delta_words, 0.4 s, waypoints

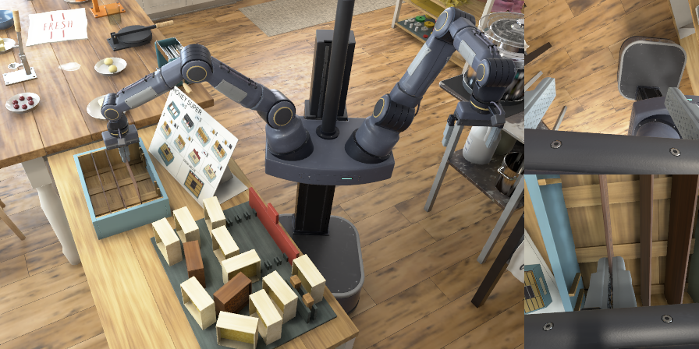R -460 1147 1260, 0 100 2, -91 0 -42, 2. L 583 858 1025, 0 100 0, -100 0 4, 110. Base. Camera 1314, 1 70 72, 100 -2 0

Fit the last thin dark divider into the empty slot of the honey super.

R left 1 down 9 away 1 tipaway 0 close 2 L right 0 tipaway 0 B500500500
